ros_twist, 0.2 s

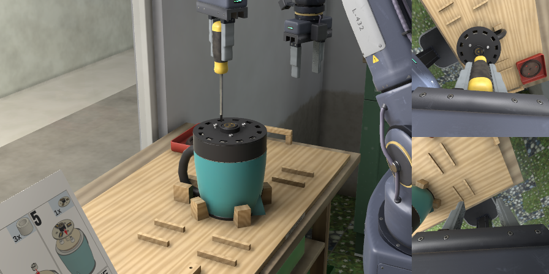R 427 -290 254, 0 1 -100, -42 -91 0, 56. L 500 1 356, 0 1 -100, 86 -51 0, 29. Base. Camera -36 1041 652, 45 -81 -38, -88 -48 -2

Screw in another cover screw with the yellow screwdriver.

right_twist: {linear: {x: 0.000, y: 0.000, z: 0.000}, angular: {x: 0.00, y: 0.00, z: 0.00}}
right_gripper: {position: 0.056}
left_twist: {linear: {x: 0.065, y: -0.038, z: 0.000}, angular: {x: 0.00, y: 0.00, z: 1.95}}
left_gripper: {position: 0.000}
cmd_vel: {linear: {x: 0.000, y: 0.000}, angular: {z: 0.00}}
